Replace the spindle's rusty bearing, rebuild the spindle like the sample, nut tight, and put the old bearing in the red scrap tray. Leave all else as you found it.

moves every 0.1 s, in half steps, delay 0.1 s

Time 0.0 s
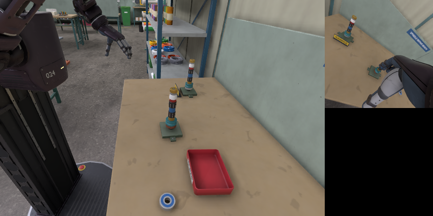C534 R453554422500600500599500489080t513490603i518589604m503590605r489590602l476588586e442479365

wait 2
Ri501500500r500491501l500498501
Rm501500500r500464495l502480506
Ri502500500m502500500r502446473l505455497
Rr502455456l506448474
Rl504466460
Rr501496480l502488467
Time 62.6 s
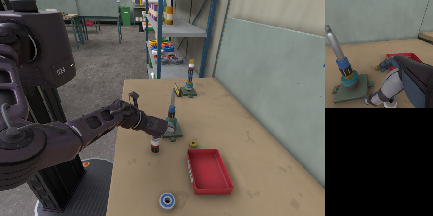C534 R503605371521574564595500468068t513499604i520580606m505580605r492534555l482532550e439556291

R533524562499490499500
R526534561t500502500i500498500m500498500
R517536556500498500500t500505501
R513532549t500503500m500498500e525524544
R508524539t500505500i500496500m500495500
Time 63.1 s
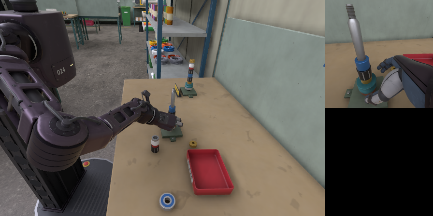C534 R510612386517574565597500474064t513502605i520578605m505578605r492534555l482532550e450562304

R506514529i500496500m500495500
R502506518t500504500i500496500m500495500
Rt500504500i500496500m500495500
Rt500504500i500496500m500495500
Rt500504500i500496500m500495500
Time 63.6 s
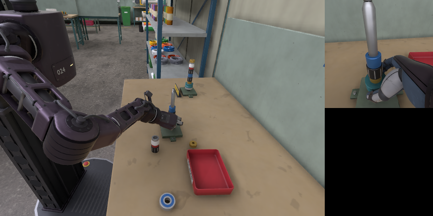C534 R511615391517574565597500474052t513507605i520572605m505571605r492534555l482532550e453564310

Rt500504500i500496500m500495500
Rt500504500i500495500m500495500
Rt500504500i500495500m501500500
Rt500499500i500495500
Rt500504500i500498500m500497500
Rt500512498i500495499m499493498r500500498l500501498
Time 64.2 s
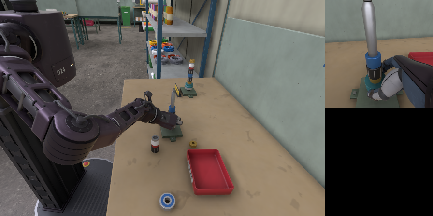C534 R511615391517574565597500474044t513510605i520566606m506568605r492534555l482532550e453564310

Rt501519497i499493499m499491498l501500498
Rt501519497i499492499m500491498r500500497
Rt501519497i499491499m500490498l501500498
Rr500500498
Rr500500498l500500498
R499494501r500500498l500500498
R499484501
R499464501r500500498l500500498
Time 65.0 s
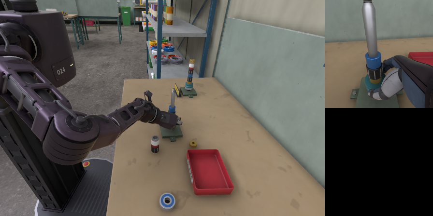C534 R511615391517574565597500474041t512512605i520566605m505566605r492534551l483533546e453564310

R499438501
R499418501e514450488
R499406501r499501498l500501499e515438486
R499404501e514436488
R499404501e511436488
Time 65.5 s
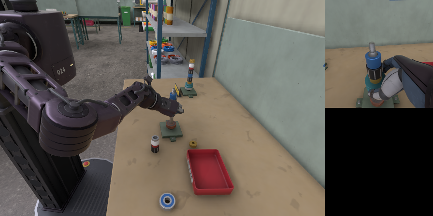C534 R511597391517574565597500474041t512512605i520566605m505566605r492534548l482533544e455555307

R499404501e510438492
R499404501e507438493
R497408503e504440493
R495416503e503446497
R485434502500498500500e497458492
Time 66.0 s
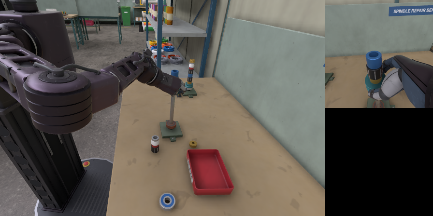C534 R511574391517574565597500474041t512512605i520566605m505566605r491535548l482534543e458539305

R466464502500494500500e491474486
R443490500500488500500
R421518501500484500500t503519497r500501499l500501499
R411538506500482500500
R416560519500482500500
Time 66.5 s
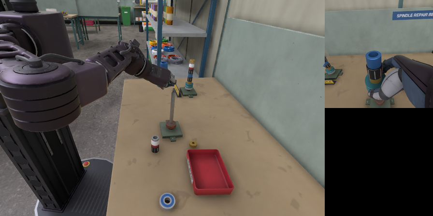C534 R498570391512574566598500482041t512512605i520566605m505566605r491535547l482534543e455535301

R432576531500484500500e496560504
R451588542500486500500e506568524
R467596548500488500500e509572532
R480598552500488500500e509574541
R486600552500490500500e505574542
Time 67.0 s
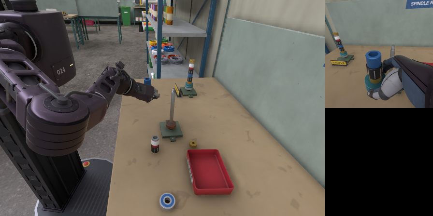C534 R485591399504574567600500495041t513512605i520566605m505566605r491536547l482535543e454550303

R486598552500490500500e500574545
R486596549500492500500e495570544
R488592543500492500500t501519497r500501500e492564541
R492582533e489552533
R494570519500496500500
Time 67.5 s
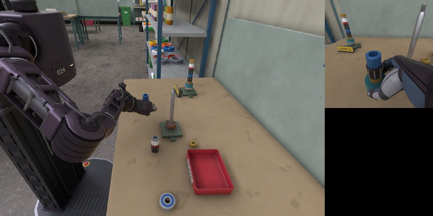C534 R482615411498574567600500503041t513512605i520566605m505566605r491536547l482535543e454568314

R498552509
R497538503
R499522501t500512498i500494499m500494499
R499510501t500502500i500499500m500499500
Rt500498500i500502500m500502500
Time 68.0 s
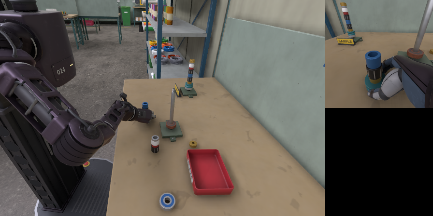C534 R481626413497574567600500504041t512511605i520566605m506566605r492536547l482535543e451576318

Rt500497500i500504500m499504500
Rt500493500i500508500m499509500r500499501l500500501
R501502501t500490500i500510500m499513501r500500503l501498502
Rt500493500i500507500m499514501r500498505l500499503
Rt500497500m499512500r500499503l501498504
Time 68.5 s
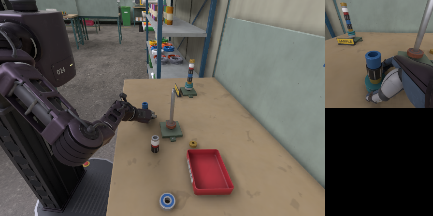C534 R481626413498574567600500504059t512502605i520575606m506573605r492536549l482534544e450576318

Rm499509500r500498503l500499505
Rt500501500r500498503
Rm499503500r500499503
Rm499501500
Rm499500500l500500501
Rt500494500i500506500m498505500r500501501
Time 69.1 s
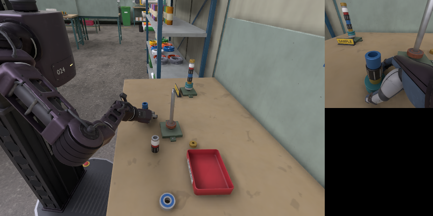C534 R481626413498574567600499504065t512502605i520577605m506582605r492533554l482532550e451576318

R500498494t500488499i500510500m498513500
R501492484i500510499m498515499
R502480464i500507499m498512499
R501466448m500501500e495462452
R509458433497504500500m501495501e491450441
R516454428497508500500m502493501e488448441
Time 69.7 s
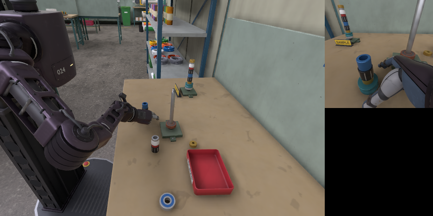C534 R481622406498574567600500504080t512490603i520588605m504597604r492534555l482532550e449572312

R530454425496514499500e486448447
R544458427494520500500
R561466432493524502500
R573478439493526502500
R578488452494524500500e511472497
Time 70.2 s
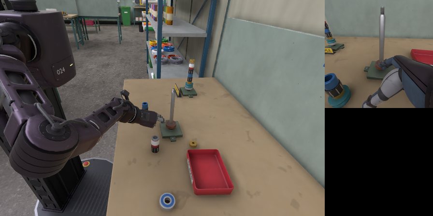C534 R491612387506577564600500490080t512490603i520589604m506590605r492534555l482532550e447560300

R573498466494520500500
R557502479497514500500
R536502490497510500500
R517500496
R506500500
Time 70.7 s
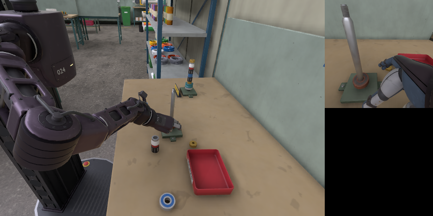C534 R507611379515579560597500475080t512490603i520589604m506590605r492534555l482532550e450556301

hold
R499500501
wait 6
Ri498500500m499491500
Ri496500500m498467493
Ri494500500m499451473
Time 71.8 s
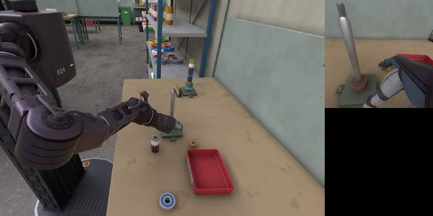C534 R508611378516579559597500474080t512490603i519589604m505585605r492534555l482532550e450556301

Ri494500500m501458460
Rm501479465
hold
Rm500499493
hold
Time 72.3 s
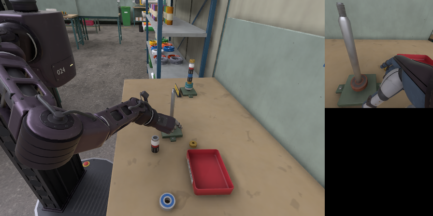C534 R508611378516579559597500474060t512490603i512589604m505537564r492534555l482532550e450556301

Rt500501501i500498501
R500502508t500509501i500490502
R504508517
R507518531t500510501
R509526543t500504501i500499500
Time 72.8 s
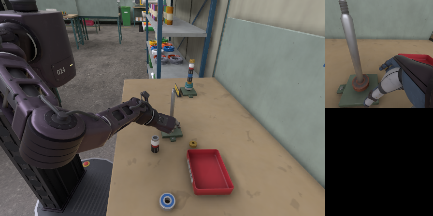C534 R508612380516579559597500474049t512496604i512580606m505536562r492534555l482532550e451557302

R510528546500502500500t500508503i500488501m500500499r500500499l501501499e522524541
R509526541t500496499i500497499m500501500r500500501l501500500
R507522531t500497498i500498499
R504516522t500496498i500501499m500500501r500500501
R501510514i500495500
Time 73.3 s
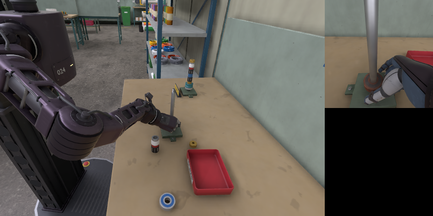C534 R511619390516579559596500473044t513499605i512575605m505537562r492534556l483533550e455563311

Rt500502499
Rt500504500i500495500
Rt500505500i500495500
Rt500505500i500495500
Rt500504500i500495500
